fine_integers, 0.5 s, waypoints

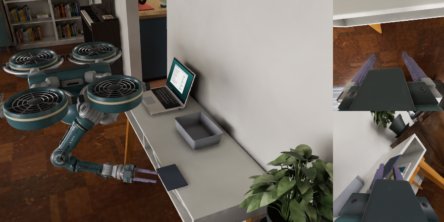R 231 -446 792, 82 -58 3, -35 -53 -77, 26. L 211 278 701, 0 0 -100, 0 -100 0, 80. Camera -89 -1411 1763, 31 79 -52, 93 -37 -1
23111,-44576,79164,-15089,14110,-21041,2643,21136,27843,70114,-31413,-5,-1,8000

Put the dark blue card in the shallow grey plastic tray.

24384,-44754,77312,-8787,16726,-17667,2643,21129,27821,70104,-31416,-4,-1,8000
